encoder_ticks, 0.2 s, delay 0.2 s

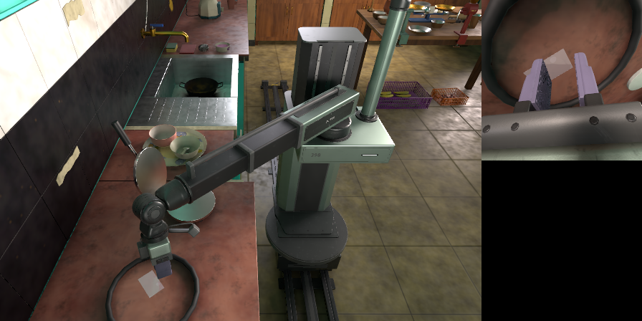R joints 49 184 184 18 -82 13, 611 -563 60, 32 9 -94, 84 43 33, 30. Torso joints 538. Base. Camera 1083 -351 840, -76 0 -65, 0 100 0
2606,184,184,2250,1117,2200,30,538,0,0,2048

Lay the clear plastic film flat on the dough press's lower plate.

2580,211,211,2076,1040,2109,30,538,0,0,2048
